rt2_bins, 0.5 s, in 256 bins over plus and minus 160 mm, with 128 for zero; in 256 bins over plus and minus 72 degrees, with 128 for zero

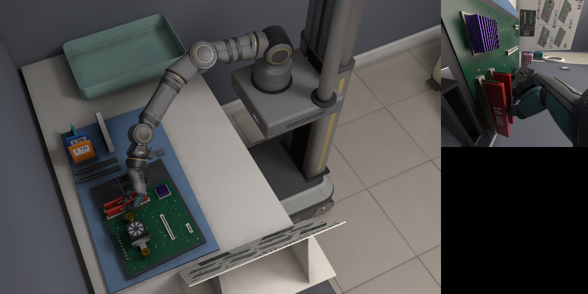R 690 257 62, 67 11 -73, -10 99 5, 9, tips 11 28 104, 19 50 106, 5 50 106. Base. Camera 723 1065 1398, -23 -54 -81, -91 42 -2

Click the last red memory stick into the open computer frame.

0 130 122 157 129 130 124 201 129 125 128 128 128 128 128 128 128 128 128 128
